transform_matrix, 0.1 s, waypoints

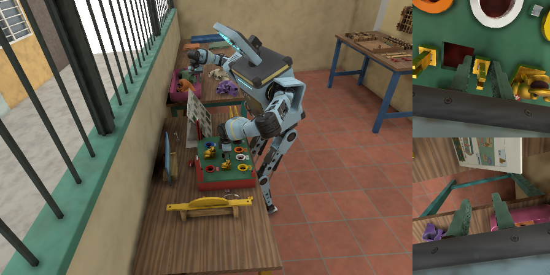R 304 -481 298, -1 1 -100, 94 -33 -1, 34. L 390 218 95, 1 0 -100, 34 94 0, 30. Base. Camera 846 1261 1065, -25 -77 -58, -93 37 -8
right matrix: 0.333 0.943 -0.008 0.304 0.943 -0.333 0.008 -0.481 0.005 -0.010 -1.000 0.298; gripper: 0.034
left matrix: -0.939 0.343 0.005 0.390 0.343 0.939 -0.003 0.218 -0.006 -0.001 -1.000 0.095; gripper: 0.030
base: 0.000 0.000 0.000

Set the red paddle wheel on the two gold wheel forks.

left matrix: -0.942 0.335 -0.002 0.390 0.335 0.942 -0.002 0.218 0.002 -0.003 -1.000 0.145
